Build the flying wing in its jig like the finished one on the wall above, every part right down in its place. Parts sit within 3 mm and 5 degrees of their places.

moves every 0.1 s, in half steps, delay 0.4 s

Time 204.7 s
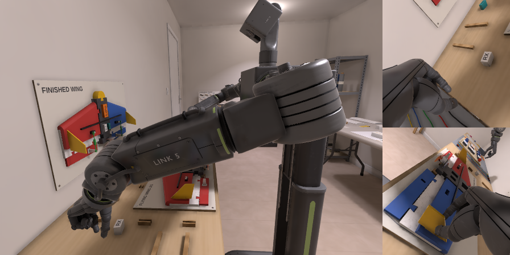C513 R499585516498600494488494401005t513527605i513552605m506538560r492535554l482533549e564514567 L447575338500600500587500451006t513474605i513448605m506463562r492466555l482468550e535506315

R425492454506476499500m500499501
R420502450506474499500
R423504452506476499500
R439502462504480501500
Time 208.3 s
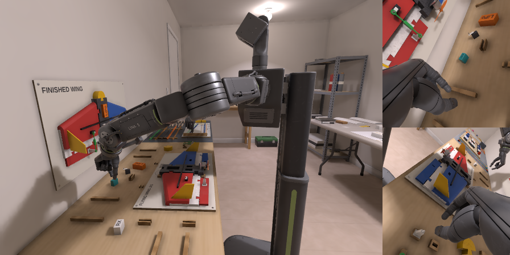C513 R499576554501600500487500401008t513525604i513554605m505537562r492534555l482533550e571520591 L428575402500600500572500430005t513474605i513448605m506463562r492466555l482468550e508506357

R503530500
hold
hold
hold
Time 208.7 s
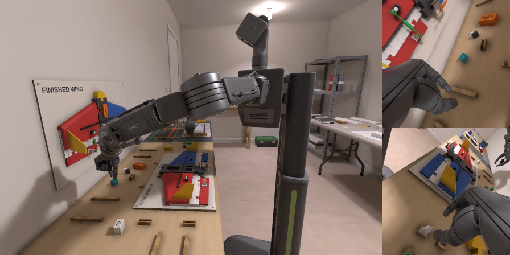C513 R499584554501600499487500401017t512519605i513560605m505537562r492534555l482533550e570524590 L428575402500600500572500430005t513474605i513448605m506463562r492466555l482468550e508506357

hold
R504506501501498498500t500507500i500496500
R504516501501494498500
R504528501501492498500t500507500
R503534500500492500500t500506499i500496500
R503534500t500505500i500496500
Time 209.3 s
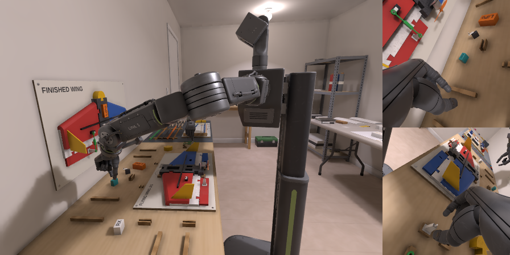C513 R499588554500600500487500401017t512519605i513560605m505537562r492534555l482533550e570525590 L428575402500600500572500430005t513474605i513448605m506463562r492466555l482468550e508506357

R503528500t500505500i500496500
R503520500i500496500
Rt500505500i500496500
Rt500505500i500496500
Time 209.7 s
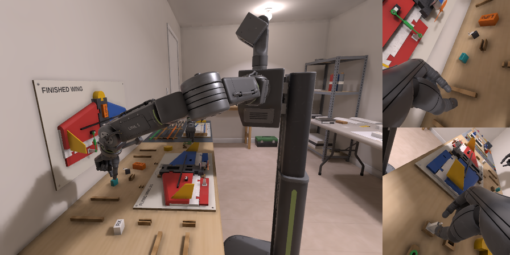C513 R500592554501600500491500400007t513526605i513556605m505536562r492534555l482533550e568527589 L428575402500600500572500430005t513474605i513448605m506463562r492466555l482468550e508506357

Rt500505500i500495500
Rt500503500i501495500
Rt500504498i500497499
Rt501508496i501494497m500500498r500500498l500500498
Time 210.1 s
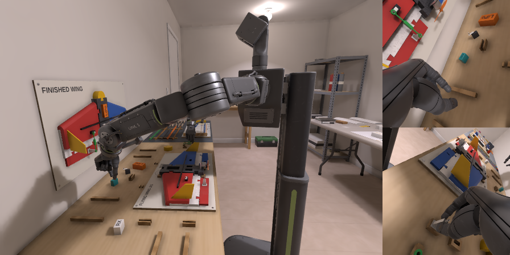C513 R500596554501600500492500400000t513531605i513551605m505536562r492534555l482533550e568529588 L428575402500600500572500430005t513474605i513448605m506463562r492466555l482468550e508506357

Rm500500497
R502490501t500509498i501492498r500500497
R503474500m500500497l501500498
R504450498m500500497r500500498e506474509
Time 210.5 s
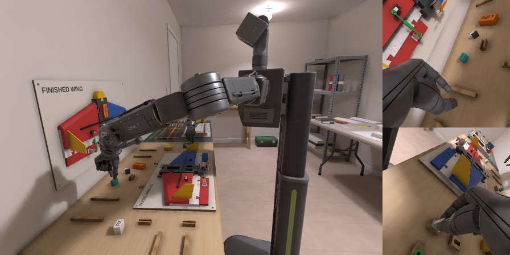C513 R500596554500600500492500400000t513533605i513549606m505536562r492534555l482533550e568529588 L428575402500600500572500430005t513474605i513448605m506463562r492466555l482468550e508506357

R506426489t501509497r500500498l501500498
R509414472
R515414446m500500498r499500498
R521426418497500500500
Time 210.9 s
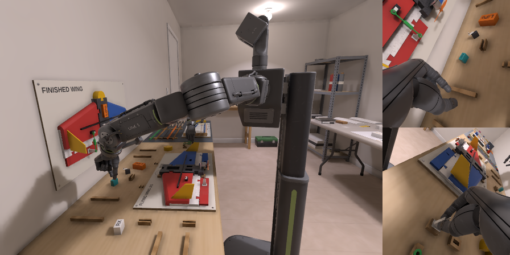C513 R500595554500600500492500400000t512535605i513549606m505537559r492534553l482533548e568528588 L428575402500600500572500430005t513474605i513448605m506463562r492466555l482468550e508506357

R528442396
R531456378494500501500t502508497r500501499l500501499
R533468370494500501500e476498495
R534474365493500500500e467504490
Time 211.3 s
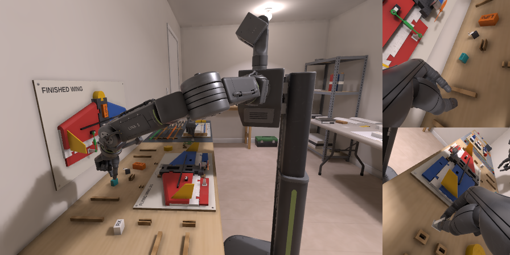C513 R501582550500600500492500400000t512535605i513549606m505537557r492534551l483533546e570523590 L428575402500600500572500430005t513474605i513448605m506463562r492466555l482468550e508506357

R535478366493500500500e456504485
R535482366
R535486366494500501500
R532498371494500501500
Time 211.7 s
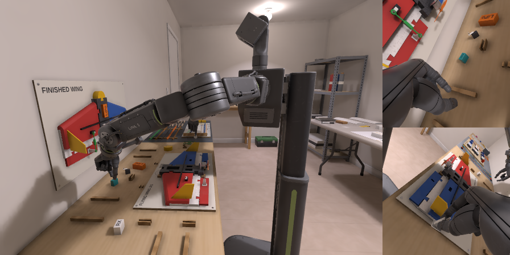C513 R505574531500600499492499400000t513535605i513549606m505537556r492535550l482533545e569522590 L428575402500600500572500430005t513474605i513448605m506463562r492466555l482468550e507506357

R532518381494500501500
R526540402494500501500
R521558426
R516572449
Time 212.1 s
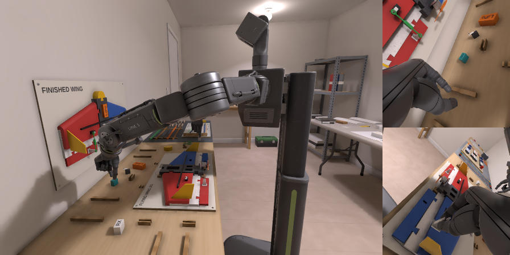C513 R510571509500600497492497400000t513535605i513549606m505537556r492535550l482534545e561523587 L428575402500600500572500430005t513474605i513448605m506463562r492466555l482468550e507506357

R511582468
R508576483e498536483
R505564494499500502500
R504542498
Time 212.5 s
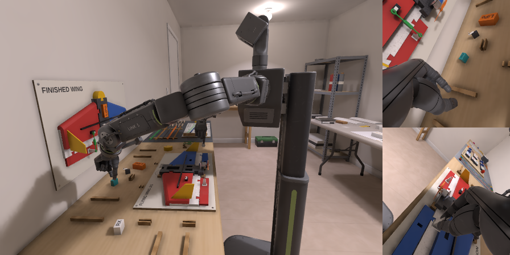C513 R514576491500600494492494401000t513535605i513549606m505537556r492535550l482534545e552529581 L428575402500600500572500430005t513474605i513448605m506463562r492466555l482468550e507506357

R503522500
hold
hold
hold
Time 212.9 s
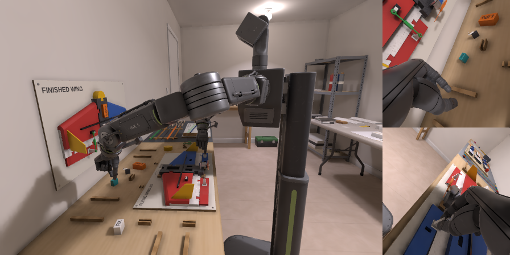C513 R516588487500600494492494401000t513535605i513549606m505537556r492535550l482534545e550536578 L428575402500600500572500430005t513474605i513448605m506463562r492466555l482468550e507506357

R502500501
hold
R503500502500502500500
R503500502497504500500
R503500502496506499500
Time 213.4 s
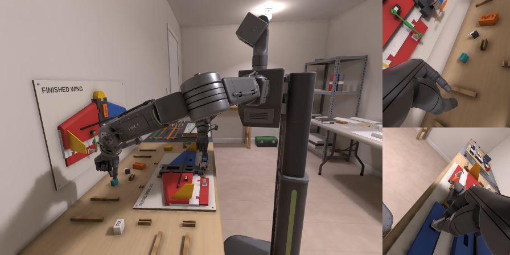C513 R515591487499600493492493401000t513535605i513549606m505537556r492535550l482534545e551537577 L428575402500600500572500430005t513474605i513448605m506463562r492466555l482468550e508506357

R503500502496506499500
R503500502496506499500
R503502502497506500500
R502504501497506500500
R502508501
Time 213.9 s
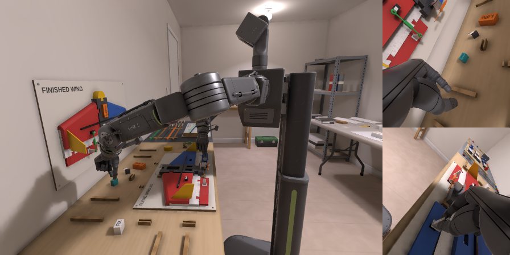C513 R516591487499600492489492401000t513535605i513549606m505537556r492535550l482534545e552537577 L428575402500600500572500430005t513474605i513448605m506463562r492466555l482468550e507506357

R502512501
R503514502
hold
R502506501
